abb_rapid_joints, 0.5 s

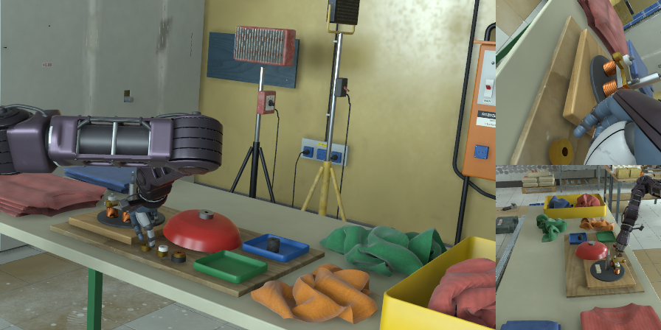R joints 105 66 -127 126 65 -30 0, 430 -166 38, 24 -11 -97, 40 92 0, 23, tips 13 14 104, 13 64 105, 5 36 62, -8 34 55, -18 33 50. Torso joints 564. Base. Camera -644 -1062 505, 84 51 -20, 53 -84 7
MoveAbsJ [105.0,65.7,-126.9,126.3,64.8,-30.2,-0.1], vmax, fine, tool0;
g_MoveTo 23.4;
Set_thumb [12.7,14.2,104.3];
Set_index [12.8,64.0,105.2];
Set_middle [5.1,36.4,62.2];
Set_ring [-8.5,33.7,55.1];
Set_little [-18.4,33.1,49.6];
Set_torso [564.4];
Set_base [0.0,0.0,0.0];

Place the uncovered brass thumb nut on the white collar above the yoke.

MoveAbsJ [99.7,65.7,-123.1,125.6,62.1,-30.6,0.6], vmax, fine, tool0;
g_MoveTo 11.3;
Set_thumb [12.8,22.8,104.4];
Set_index [13.0,55.4,105.2];
Set_middle [5.1,36.5,62.3];
Set_ring [-8.5,33.6,54.8];
Set_little [-17.9,33.0,48.9];
Set_base [0.1,0.0,0.0];
